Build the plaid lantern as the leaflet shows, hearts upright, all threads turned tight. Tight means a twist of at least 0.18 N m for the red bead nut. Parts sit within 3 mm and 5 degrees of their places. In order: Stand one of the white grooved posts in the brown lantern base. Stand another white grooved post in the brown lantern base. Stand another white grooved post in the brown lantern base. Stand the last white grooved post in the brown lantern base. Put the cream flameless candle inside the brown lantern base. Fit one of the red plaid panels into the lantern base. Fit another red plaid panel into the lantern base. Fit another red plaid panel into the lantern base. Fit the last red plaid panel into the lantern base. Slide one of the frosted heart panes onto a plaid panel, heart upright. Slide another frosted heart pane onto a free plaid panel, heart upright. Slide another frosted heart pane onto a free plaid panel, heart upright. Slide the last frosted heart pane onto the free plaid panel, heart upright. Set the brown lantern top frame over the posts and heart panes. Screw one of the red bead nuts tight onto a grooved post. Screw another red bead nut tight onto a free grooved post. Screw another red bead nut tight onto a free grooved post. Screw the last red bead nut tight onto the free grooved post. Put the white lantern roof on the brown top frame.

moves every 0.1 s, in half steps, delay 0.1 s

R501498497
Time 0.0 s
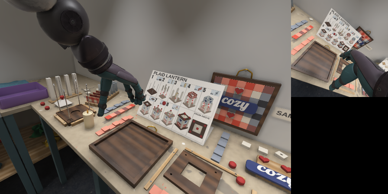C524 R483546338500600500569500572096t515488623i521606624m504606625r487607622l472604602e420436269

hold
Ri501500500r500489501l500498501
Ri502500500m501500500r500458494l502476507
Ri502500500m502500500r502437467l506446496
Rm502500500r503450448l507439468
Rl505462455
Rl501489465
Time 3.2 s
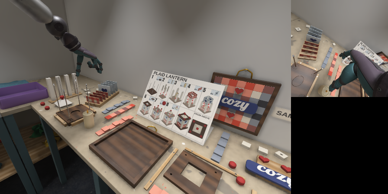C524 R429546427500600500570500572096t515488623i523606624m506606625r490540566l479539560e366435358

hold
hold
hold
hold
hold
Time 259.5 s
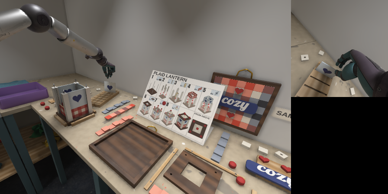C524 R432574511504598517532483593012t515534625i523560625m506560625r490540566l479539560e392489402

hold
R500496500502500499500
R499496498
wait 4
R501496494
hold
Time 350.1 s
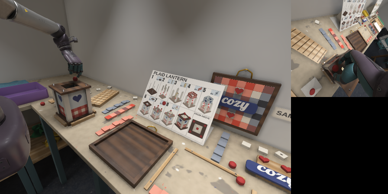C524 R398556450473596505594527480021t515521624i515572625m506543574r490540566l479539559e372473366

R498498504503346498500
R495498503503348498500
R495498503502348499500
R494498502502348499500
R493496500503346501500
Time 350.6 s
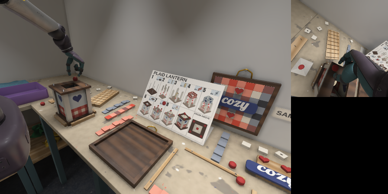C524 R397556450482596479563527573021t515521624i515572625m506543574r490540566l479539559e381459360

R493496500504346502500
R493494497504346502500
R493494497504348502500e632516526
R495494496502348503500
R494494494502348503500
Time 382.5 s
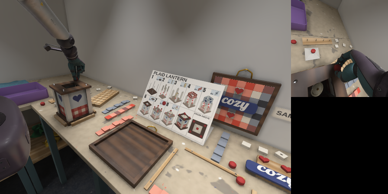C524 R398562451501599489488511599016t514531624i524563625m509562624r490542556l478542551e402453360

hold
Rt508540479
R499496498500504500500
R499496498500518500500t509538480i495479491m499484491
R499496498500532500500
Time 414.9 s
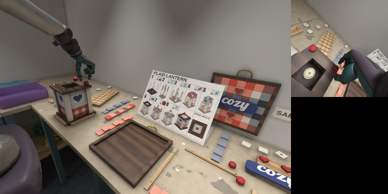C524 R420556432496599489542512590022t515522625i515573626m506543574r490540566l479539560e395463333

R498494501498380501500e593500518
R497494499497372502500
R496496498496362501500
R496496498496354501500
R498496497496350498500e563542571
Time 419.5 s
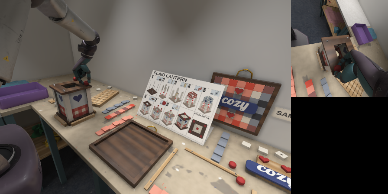C524 R420561432526596496404527512010t515529624i515564625m506544564r491541557l479540552e423473354

R504498502503652501500m500501499e447464451
R506498501503652501500t503520494i503482494r499501499l500501499
R507498500503652501500t503521493i503480493r500502499
R509498499502650499500t503524492i503478492
R508500497502648499500t503523492e408494479
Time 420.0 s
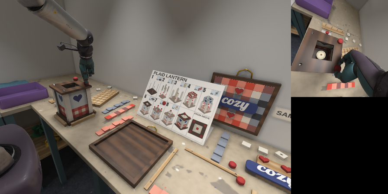C524 R421561432510596475464527589010t515529624i516564625m506545563r490543556l478542551e413466344

R507500496502646499500
R507498496502646499500t503522492i504479492
R507498493501648497500
R507498493501650497500e386544522
R505498492501652497500t503523492i503478491e388556533
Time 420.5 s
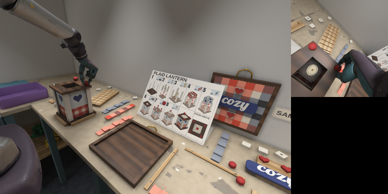C524 R421561432483596479558527577010t516529624i516564625m506545563r490543556l478542551e395467342

R503498491501652497500t503524491i503477491
R501498490499654498500
R501498490499654498500
R499498491499654498500
R498498489499652498500
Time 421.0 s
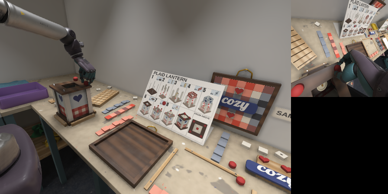C524 R421561432473596505595527487010t515529624i516564625m506545563r490543556l478542551e376479350

R496498491497652499500
R495500492498652501500e509566568
R494500494498652501500
R494500494498650501500
R495500496498634501500
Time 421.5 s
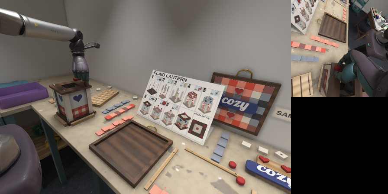C524 R421561432491596526535527410009t514530623i516564625m506545563r490543556l478542551e375491362

R495500496498608501500
R498500497499572503500t505522492
R498500497499538503500
hold
hold
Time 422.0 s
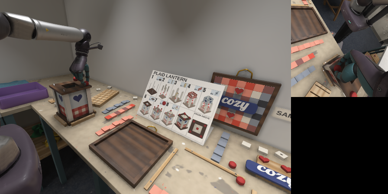C524 R421561432507596526477526406009t515530623i516564625m506545563r490543556l478542551e380495368

hold
hold
Rt502514496i501487496
Rt500502499i500498499
Rt500498500i500502500
Rt500497500i501503500
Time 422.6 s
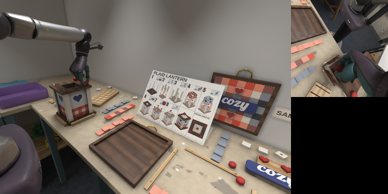C524 R421561431506596526476526406010t515529624i516564625m506545563r490543556l478542551e380495368

Rt500494500i500505500m500500502r500499501l500499501
R501498497t501493500i500507500m500499506r500499502
Rt500495501i499504501r500498506l501498505
Rt500498501m500500506r500499504l500499504
R501494497m500500506r500499507l501499506
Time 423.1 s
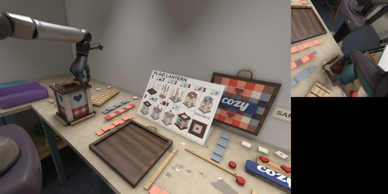C524 R421561431506597525477526406022t515521624i516572625m506544568r490542558l478541553e380495368

R501484497t500501500r500499505
R501474497500492500500r500499503l501499503
R502466496500470500500m500500501r500500502
R502466496500440500500m500500501l500500501e488488486
R503476498500402500500e476484475
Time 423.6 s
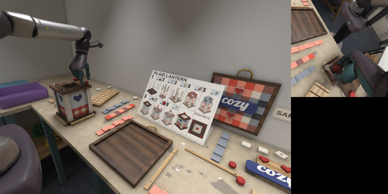C524 R421558431505597525481526405021t515521624i515572626m506544574r490540565l479539559e380494367

R506486498502374499500e468476466
R506494498499358498500
R506498498499352498500
R506498501499350498500
R504498502499348498500
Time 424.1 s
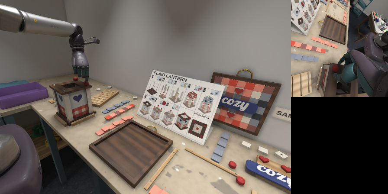C524 R421555432485596522556526421021t515522624i515572626m506544574r490541566l479539559e375488360

R502498503501348497500
R499498503501348497500
R498500504502348499500e542434437
R498500504502348499500
R498500504502348499500
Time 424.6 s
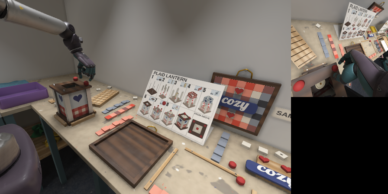C524 R421555432474596497596527510021t515522624i515572626m506544574r490541566l479539559e379475347

R495498503502350499500
R494496502502350499500
R494496502503350501500
R493496500503348501500e597482494
R494496499504348502500
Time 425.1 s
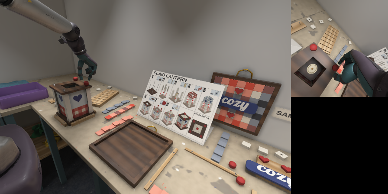C524 R421556432490596475539527588021t515522624i515572626m506544574r490541566l479539559e397465340

R493496497504348502500
R493496497502350503500
R494496494502350503500
R494496494501348502500e557528547
R496498491499348503500e547534553
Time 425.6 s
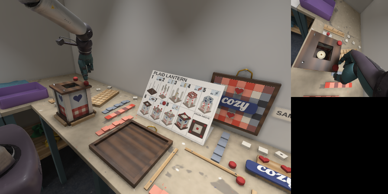C524 R421555432519596481435527571021t515522624i515572626m506544574r490541566l479539559e416467345

R496498491499348503500e539538556
R498498489499348503500e534542556
R501498490499350503500e525542553
R503498491498350501500
R503498491498350501500
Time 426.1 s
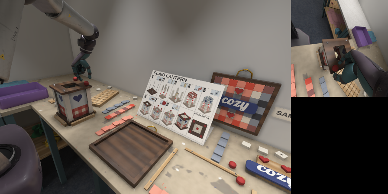C524 R420555432527596504405527487021t515522624i515572626m506544574r490541566l479539559e421472353

R505498492497350499500
R505502492497358499500
R506512494497380499500
R504522495497410499500
R502528496498446501500
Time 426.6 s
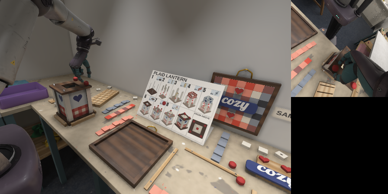C524 R421556431511596524460527412021t515522624i515572626m506544574r490541566l479539559e422478359

R501528497
R501520497500492500500
R501512497
R499506496
hold
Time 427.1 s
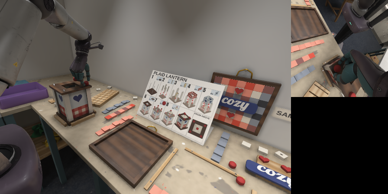C524 R421561432505597525482526405021t515522624i515572626m506544574r490541566l479539559e422479361

hold
hold
hold
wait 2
R499500498t500505500i500494500
R499502498
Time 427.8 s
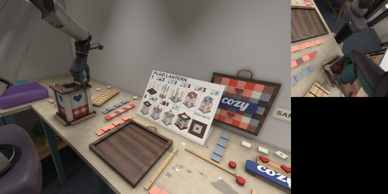C524 R421561431505597525481526405021t515522624i515572626m506544574r490541566l479539559e422479361

Rt500505500i500493500
Rt500504500
Rt500506499i501492498
R501500497500504500500t501520494i503478492m500500497r500500497l500500498e492500503
R499500498500524500500t503530488i505469486
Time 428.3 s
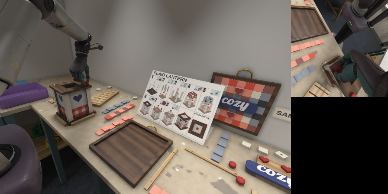C524 R421562431505597525481526405012t515527624i515564626m506544574r490541566l479539559e422479361

R497498499502550499500t503525490i505474489m500500497r500500497l501500497
R497498499502588499500t503524492i504476491m500500497r500500497
R496498501502620499500t503522493i504477492m500500497r500500497l501501498
R497498502501640502500t503521493i504479492m500500497r500500497l500500498
R498498504501648502500t502517495i502482494m500500497r500500497l500500498e500476471
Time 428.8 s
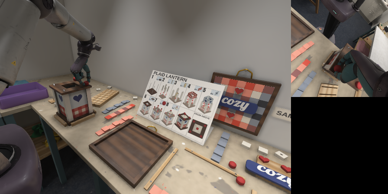C524 R420562432519596518431526432010t514528624i517563625m507544568r490541561l479540555e423478360

R498498504501652502500t503513497i500486496m500500497l500500498
R501498504503654501500t503511498i501489497m500500497r500501497l500501498
R501498504503654501500t503509498i501491498m500500497l500501498
R503498505503654501500t502507498i501494498m500501498
R505498504502654499500t502505499i500495499m500501500r499501500l500501500e454462451
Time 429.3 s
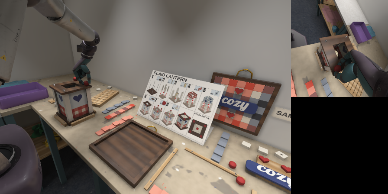C524 R420562432526596495405526517012t515527624i515564626m507544564r490541557l479541552e421473354

R507498503502654499500i500496499m500500502r499501501l500500501
R506498501502652499500t502509498i501491498r500500502
R507498500503652501500t502513497i502487496m500500501r500501500
R508498497503652501500m500501499r500501499l500501499e414488470
R508498497502652499500m500501498r500501498e399498480
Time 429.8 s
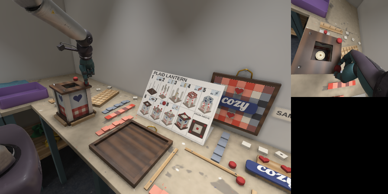C524 R421562432508596474469527591011t515528624i515564626m507544565r490542558l478541553e411466345

R507498496502652499500i502488497e386512491
R506498494501654497500l500500499
R506498491501654497500
R505498492501654497500
R503498491501652497500t503510498i501489497m500500499r500501499
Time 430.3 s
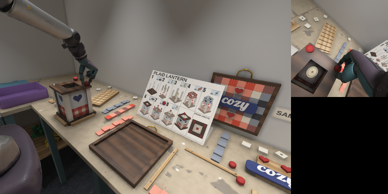C524 R421562432479596483572527564012t515528624i516564626m507545564r490543557l478542551e386471344

R501498490501652497500t503509498i501490497e405576548
R501498490499652498500t503508498i501492498
R498498489499654498500t503507498i501493498l501500500
R496498491497654499500m500500501r500499501l501500501
R495498492497654499500
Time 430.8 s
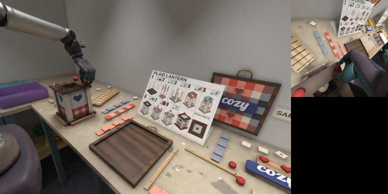C524 R421562432474596507594526478012t515528624i515564626m507545563r490543556l478542551e373482351

R495498492498652501500t502510498i501488497
R493498493498652501500t502515496i502483495e521560565
R494498494498652501500t502517495i503480493r499500499l500500499e529554560
R492498495498648501500t502515496i503482494m500500499
R493498497499628503500t502513496i503484495r500501499
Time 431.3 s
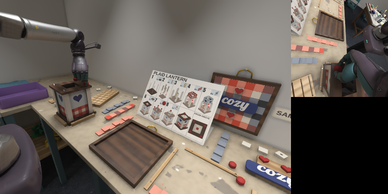C524 R421562432494596526526526407011t515529624i515565626m507545563r490542557l478542551e373495364

R493498497499602503500
R496498498499564503500t502512497
Ri502485496
R501498497500512500500
hold
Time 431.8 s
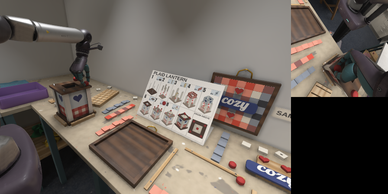C524 R420562432508597525473526407011t516529624i516565626m507545563r490543556l478542551e378498369

Rt501511497i501486496
Rt501509498i501488497
Rt501505499i501494498
Rt500501500i501500500
Rt500498500i500502500
Rt500496500i500504500
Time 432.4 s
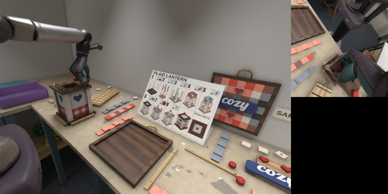C524 R421562432508597525472526408013t516527624i515567626m507545563r490543556l478542551e378498369

Rt500492500i500508500m500499503r500499502l500499501
Rt500494500i500507499m500499507r500500504l501497503
Rt500498500i500506499m500498507r500499504l501498505
Rt499500500i499504499m499499507r500497504
R499494496m499500505r500497504l500500502
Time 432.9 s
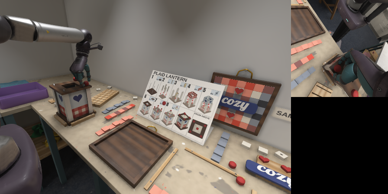C524 R421561432508597525472526408022t516521624i516573625m507543569r490542560l479539555e379498369

R499484496r500499504l500500502
R501472497501488502500i500500501r500501503
R501464497501466502500i500498501m500500501r500500502l500500502
R503468498500432500500r500500502
R505478497500396500500i500497500l500500502e475484476
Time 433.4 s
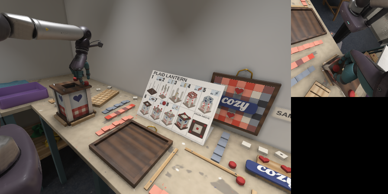C524 R421558431505597526481526405022t515521624i515574625m506543574r490540565l478539558e379496368

R506488498500370500500i500498500e467478464
R506494498499356498500e463470455
R507498500499350498500
R506498501501348497500l501500500
R504498502501348497500
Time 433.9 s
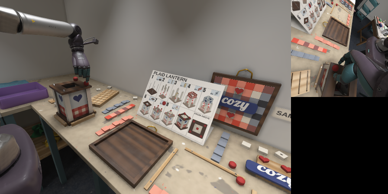C524 R421556432482596520563526427022t515521624i515572626m506543574r490540566l478539559e374491361

R502498503501348497500e501438432
R501498504501350497500
R498500504501350497500
R498500504502350499500
R497498502502348499500
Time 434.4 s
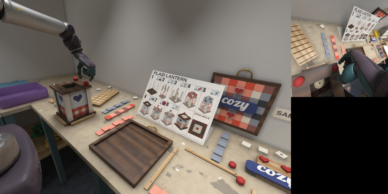C524 R421556432475596492592526529022t515521624i515572626m506543574r490540566l479539559e378475346

R497498502502348499500
R495498503502348499500
R494496502503350501500e602464484
R493496500503350501500
R493496500503350501500
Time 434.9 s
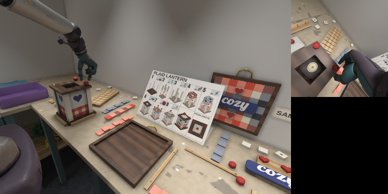C524 R421556432492596474530527592022t515521624i515572626m506543574r490540566l479539559e394466340

R493496497503348501500
R493496497502348503500e576512529
R494496494502348503500
R496496493501348504500
R495498492499348503500
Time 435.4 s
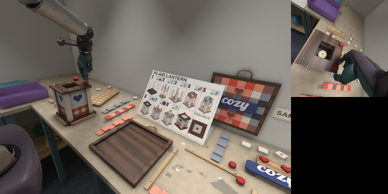C524 R420556432519596481435527571022t515521624i515572626m506543574r490540566l479539559e411466344

R498498489499350503500
R498498489499350503500e533540555
R501498490499350503500e523540554
R503498491498348501500e514540551
R503498491498348501500e508536545
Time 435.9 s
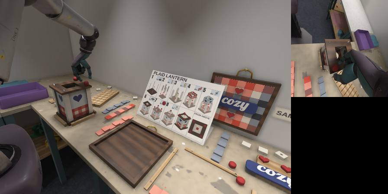C524 R420556432526596507406527478022t515521624i515572626m506543574r490540566l479539559e419472353

R506498491497350499500e500530536
R505504492497362499500e494524528
R504514495497384499500e493518522
R502524496497418499500
R502528496498454501500
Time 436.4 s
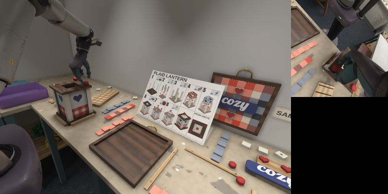C524 R421557432510596525464526410022t515521624i515572626m506543574r490540566l479539559e420478360

R501526497
R501520497
hold
hold
R499502496
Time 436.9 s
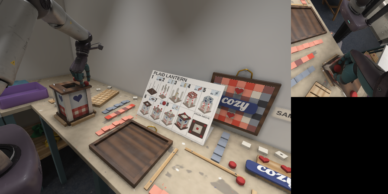C524 R421561432506597525477526406021t515521624i515572626m506543574r490540566l479539559e420479361

hold
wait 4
R502502499502500499500t500505500i500495500
R502504499
Ri500495500
R501502497t500504500i500496500
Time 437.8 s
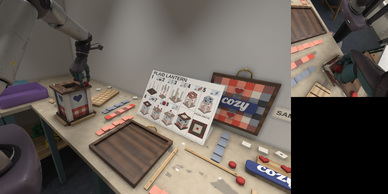C524 R421562431506597525477526406015t515525624i515567625m506543574r490540566l479539559e420479361

Rt500504500i500497500
R501502497500504500500t501508498i501492498r500500499
R499502498500524500500t503524492i504476491m500500498r500500497l500500498
R499500498500550500500t505537483i507464482m500500497
R497500499502586499500t504535484i506466483m500500497r500500497l501500497
R496500501502616499500i506467484m500500497r500500497
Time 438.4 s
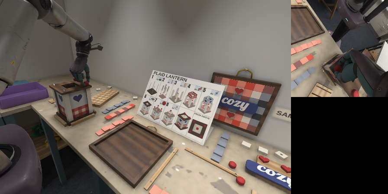C524 R420562432509597524467526409009t515529624i516563625m506543572r490540564l479539558e420479362

R497500502503636501500t505532486i506469485m500500497l501501497e501482480
R498498504503646501500t504529488i505472488m500500497r500500497
R498498504503648501500t504525491i504476491m500500497l500500498
R499498506501648502500t503522493i503479493m500500497r499500497l500500498
R501500504503650501500t503519494i503481494m500500497l500500498
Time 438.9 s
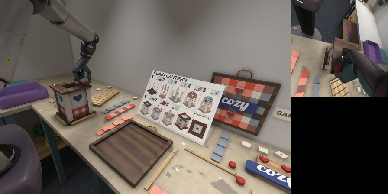C524 R420562432525596508409527468009t514529624i515564625m506543568r491540560l479540554e420476357

R502500503503650501500t503516495i503484495m500500497r500501498e465462454
R505500504503648501500t502514496i502487496m500501498l500501499
R507500503503648501500t503513496i502488496r500501499l500501499
R507500503502648499500t503514496i502487496m500501499r499501499
R507498500502648499500t503519495i502484495m500501499l500501499e428480463
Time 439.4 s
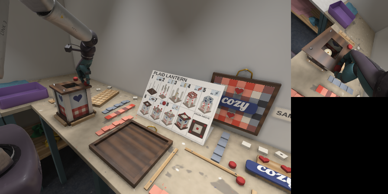C524 R420562432520597483426526562011t514528624i516564625m506544564r490541557l479541552e414468348

R506498498502648499500t504526491i504477491r500501499
R508498497502648499500t504528489i505474489r500502499
R507498496502648499500t504527490i504475490e392514492
R507498496502648499500e382528503
R506498494502648499500t503525491i504476491e376544514
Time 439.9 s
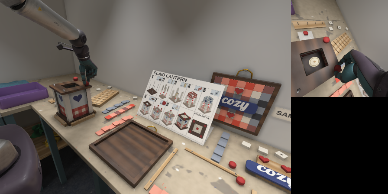C524 R421562432495596474516526595010t515529624i515563625m506545563r490543556l478542551e398466343

R501498494502648499500t505527490i497475489e378558525
R501498494499648498500t509531488i498472487
R502498492499648498500t510529489i499474488
R500498493499648498500t514529488i496474487
R500500488497648499500t513526490i501477490
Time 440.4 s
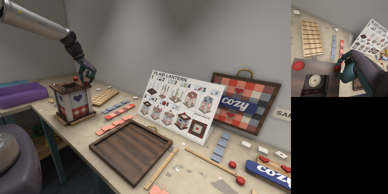C524 R421562432475597492590526535010t510529624i518562625m506545563r490543556l478542551e376477347

R496500491500648500500t508521493i503484495
R496500493498648501500t503516495i501489496e488578570
R494500494498648501500t500513496i501490497e504572569
R494500494498648501500t500510498i501491498e520564568
R494500494499648503500t501511497i502488497e533550562
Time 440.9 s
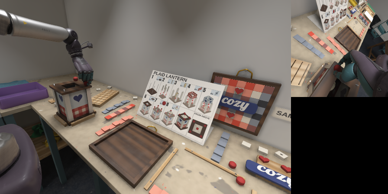C524 R421562432482597519569526433011t518529624i515565625m506545563r490543556l478542551e370494361

R494500494499646503500t502516496i502483495e539540553
R495500496499626503500t502515495i502484495e537528543
R496500498499600503500t502516495
R498500497499562503500t502515496
Ri502485496
